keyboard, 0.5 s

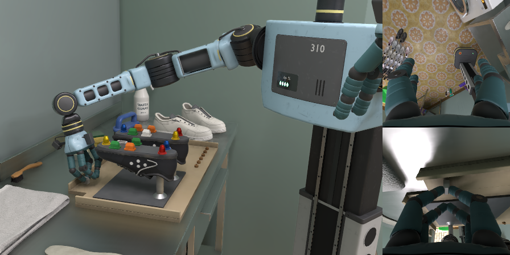R -282 469 1051, 32 94 -12, 36 0 93, 4, tips 19 -10 130, 19 11 130, -19 7 128, -19 -4 128. L 234 101 398, 0 100 0, -58 0 82, 112, tips 19 66 131, 19 -66 131, -19 -66 131, -19 66 131. Base. Camera 1413, 1 28 96, 100 -3 0

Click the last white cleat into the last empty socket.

R> a20 r45 s26 q4 x4 thumb 0 -2 1 index 0 4 3 middle 0 4 2 ring 0 -4 2
